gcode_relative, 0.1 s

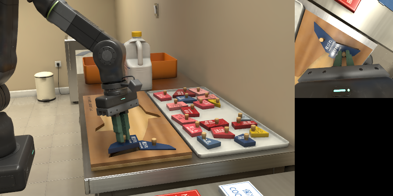R 463 -238 62, 9 -13 -99, -81 -59 0, 12. Base. Camera 372 -1033 417, 19 94 -30, 98 -20 -2

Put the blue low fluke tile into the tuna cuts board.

G91 G1 X0.9 Y-0.5 Z-1.4 A0.0 B0.0 C0.0 S0.4
